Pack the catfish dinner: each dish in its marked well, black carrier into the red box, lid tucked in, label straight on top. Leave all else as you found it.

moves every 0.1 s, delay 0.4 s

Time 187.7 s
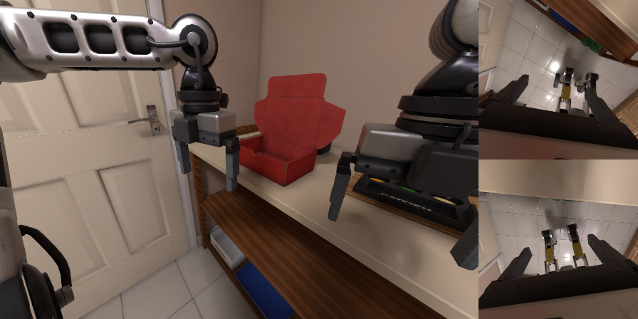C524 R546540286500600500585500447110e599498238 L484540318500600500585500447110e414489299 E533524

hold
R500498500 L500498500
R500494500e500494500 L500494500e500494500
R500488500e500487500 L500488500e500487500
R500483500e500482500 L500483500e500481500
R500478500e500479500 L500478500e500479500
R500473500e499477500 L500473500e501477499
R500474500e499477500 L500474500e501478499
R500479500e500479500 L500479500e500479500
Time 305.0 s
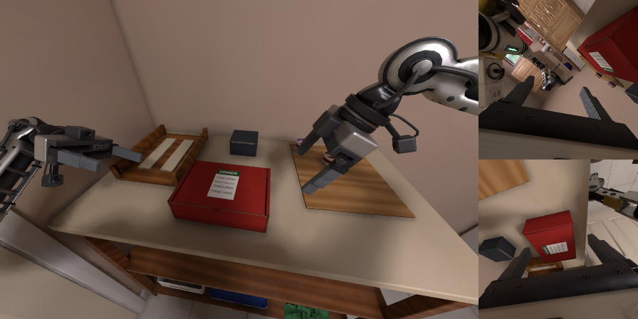C539 R534557315459590510483503401110e613522267 L440551314596515475515548586090e385570261 E510538

done
